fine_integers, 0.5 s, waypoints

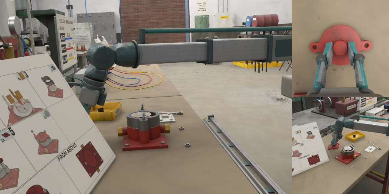R 977 309 28, 34 -1 -94, -3 -100 0, 31. Base. Camera 828 1253 302, -5 -98 -20, -100 7 -5
97701,30856,2751,30879,-432,5494,3142,0,0,0

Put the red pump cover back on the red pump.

95730,31368,7945,30883,-528,5540,0,3,-46,0
